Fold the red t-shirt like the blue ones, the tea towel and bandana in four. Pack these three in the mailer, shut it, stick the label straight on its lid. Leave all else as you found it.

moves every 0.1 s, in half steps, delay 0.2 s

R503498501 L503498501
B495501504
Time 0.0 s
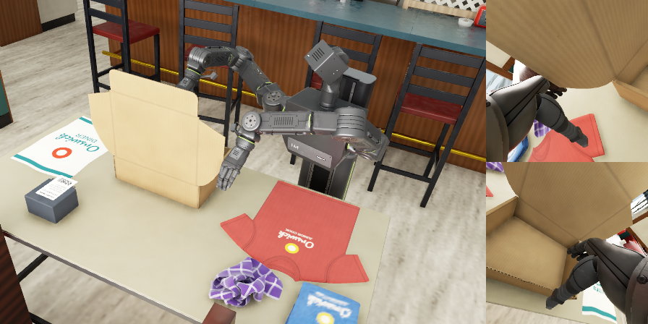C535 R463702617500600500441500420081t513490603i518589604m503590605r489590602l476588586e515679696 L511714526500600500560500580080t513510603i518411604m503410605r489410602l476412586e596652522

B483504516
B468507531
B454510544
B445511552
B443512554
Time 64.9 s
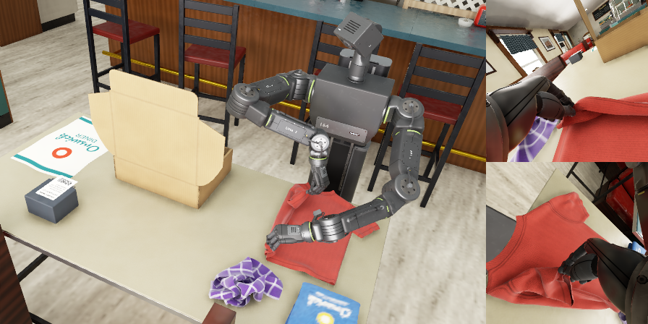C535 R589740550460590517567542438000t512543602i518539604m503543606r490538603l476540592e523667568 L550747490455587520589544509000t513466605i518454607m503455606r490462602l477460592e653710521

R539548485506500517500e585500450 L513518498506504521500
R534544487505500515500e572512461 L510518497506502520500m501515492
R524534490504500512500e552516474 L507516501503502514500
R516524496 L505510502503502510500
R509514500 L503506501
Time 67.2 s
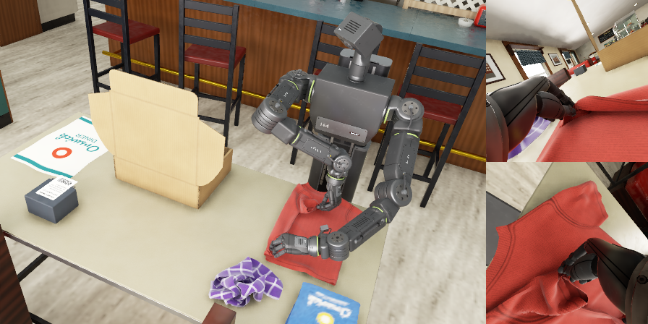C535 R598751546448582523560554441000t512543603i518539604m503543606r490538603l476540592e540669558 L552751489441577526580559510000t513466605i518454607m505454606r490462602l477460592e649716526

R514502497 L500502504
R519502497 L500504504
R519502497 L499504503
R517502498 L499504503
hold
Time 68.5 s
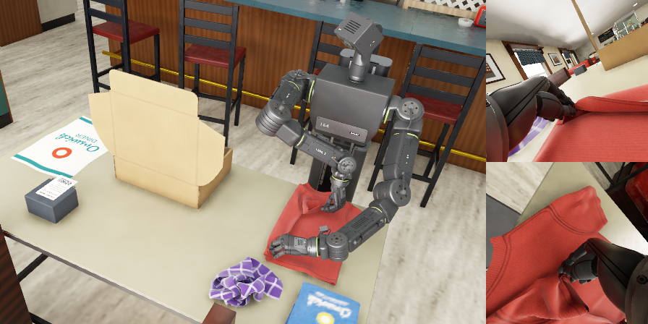C535 R602752545448582523560554441000t511545601i518539604m502542605r489540602l476541592e543671556 L552753489441577526580559510000t513465605i518453607m504454606r489460602l477459592e649717527

Ri501515502m500511501r501508499l501508499 Lt500516499i500489499m500491500r501490499l501494499
Ri499510501m500506501r501506500l501503499 Lt500509500i500495499m500496500l501496499
Ri499504500 Lt500502500m500499500r500499500l501497499
Rr500503500 Li500501500m500501500
Lt500493499r500504500l500503500
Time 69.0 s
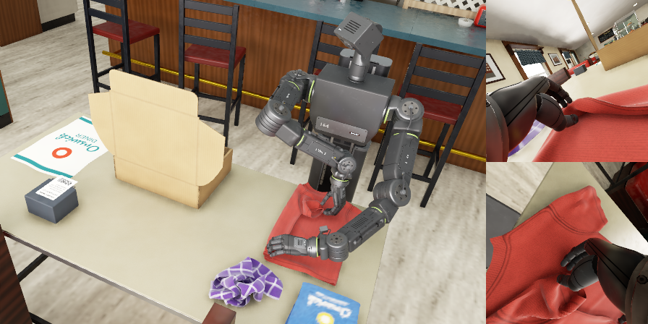C535 R602752545448582523560554441019t512524604i519555605m503556605r490554602l476558592e543671556 L552753489441577526580559510024t513479604i518442605m503442605r490443602l476443592e649717527

Rt500499500 Lt501486497i500505499m500503499
Lt502479494i500509498m500505498
Lt502484495r500502500l500502500
Lt500494498i500503499r500502500l500503500
Lt500502501i500501500m500501500r500503500l500503500
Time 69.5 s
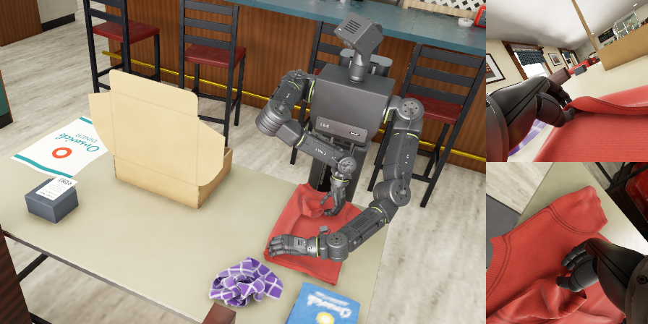C535 R602752545448582523560554441022t512522604i517556605m503557605r490557602l477559592e543671556 L552753489441577526580559510002t514463600i518449604m504447604r490447602l477445592e649717527

Lt499504502i500499501m500500501
Lt499506502i500498501
Lt499505502r500501500l500501500
Lr500502500l500502500
Lt500503501
R503498501 L503498501t500503501r500501500
R506498499 L507498501
R512498496 L513496498i500499501
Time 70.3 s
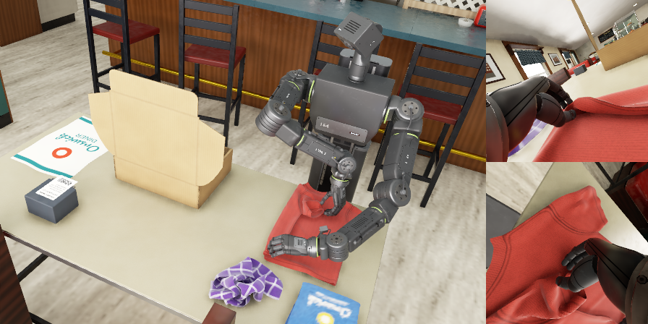C535 R602752545448582523560554441022t512522604i518556605m503557605r490557602l477559592e543671556 L552753489441577526580559510010t513470603i518446605m503447604r490451602l477449592e649717527

R521498492 L522494495
R530494489 L533492490500498500500t500505501m500498501r500495500l500496500
R536490486e522516491 L543488487501496497500t500506501i500498500m500496501r500492500l500493500
R537484485496504497500e518524495 L546484485501494493500e553494484
R535478485493506495500e512520496 L547478487502490486500m500498500l500495500
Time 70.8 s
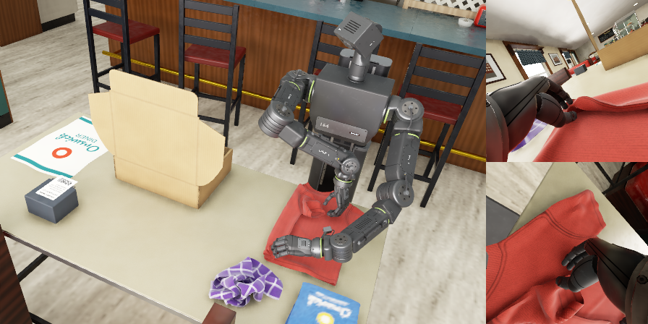C535 R606752543448582523560554441022t512522604i518556605m503557605r490557602l477559592e546671555 L555752487441577526580559510015t513473604i518445606m503446605r490449602l477448592e651717526

R530472485489508492500 L545472491502486481500t500502500
R526466485488508490500 L542466494503484479500
R521462485488510490500 L541462497503484480500
R516460487491508491500e498478501 L536464500504486482500e541474484
R512464487492508493500e500470500 L530468501503488485500e541460479
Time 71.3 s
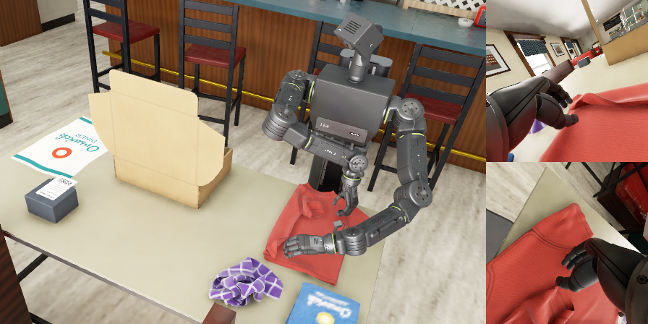C535 R612747540452585521559549436022t512522604i517556605m503557605r490557602l477559592e549673555 L565747485447582522585550517022t513478605i518443605m503443605r490443602l477441592e664714522

R505472493e498472501 L519476502503492487500
R503480496495504496500 L513482503501494493500
hold
hold
hold
